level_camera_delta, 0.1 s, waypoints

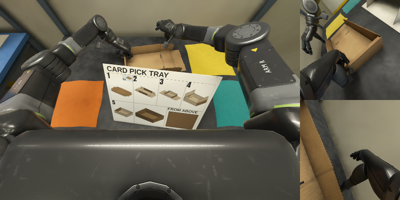R 86 500 681, -2 86 51, -67 -39 63, 96, tips 15 -12 123, 21 106 124, 4 106 125, -13 106 122, -28 105 102. L -155 537 512, -5 100 0, -100 -5 -1, 1, tips 20 -35 106, 19 -56 106, 6 -46 61, -10 -43 56, -22 -42 51. Base. Head 0 66. Camera 573, 0 92 39, 100 0 0

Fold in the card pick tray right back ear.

R500500488t500501500i500499500m500500500l500500500 L500507499499500500499t500478484i504516488m500500502r500500500l500500500 B500500500 E501498
